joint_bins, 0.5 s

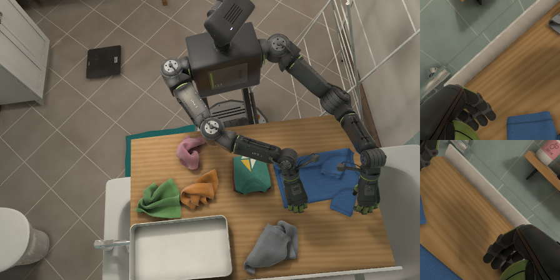R joints 89 -16 -87 42 52 -67 59, 635 155 929, 8 1 -100, 99 10 9, 30, tips 15 24 124, 21 70 125, 4 69 126, -13 70 121, -27 72 109. L joints 72 34 -37 49 56 -73 -11, 685 369 935, 0 0 -100, -98 20 0, 40, tips 15 -19 124, 21 -74 125, 4 -75 125, -13 -75 122, -28 -77 109. Torso joints 358. Base. Camera 853 -96 2248, -39 -3 -92, 20 97 -11

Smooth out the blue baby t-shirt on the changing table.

121 138 129 141 130 129 124 80 128 128 128 128 128 128 128 128 128 128 128 128 128 128 128 120 125 128 128 129 135 125 106 128 128 128 128 128 128 128 128 128 128 128 128 128 128 128 128 128 128 128
